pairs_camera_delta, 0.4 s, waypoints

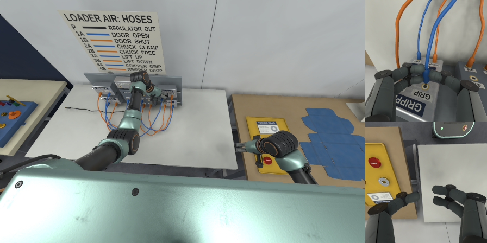R 314 137 620, 0 28 96, -100 -2 1, 22, tips 0 -20 129, 12 19 130, -12 19 130. L -135 -141 810, 32 30 90, -95 6 31, 7, tips 0 13 130, 12 -10 131, -12 -12 132. Base. Camera 790, 0 -50 -87

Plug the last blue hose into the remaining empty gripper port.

R: position x=+0 y=+0 z=+0 grip=+1 thumb thumb_x=+0 thumb_y=-1 thumb_z=+0 index index_x=+0 index_y=+1 index_z=+0 middle middle_x=+0 middle_y=+0 middle_z=+0 | L: position x=+1 y=-10 z=+4 rotation rx=-0.3 ry=+0.0 rz=+0.0 grip=-7 thumb thumb_x=+0 thumb_y=-15 thumb_z=-10 index index_x=+0 index_y=+12 index_z=-7 middle middle_x=+0 middle_y=+14 middle_z=-8
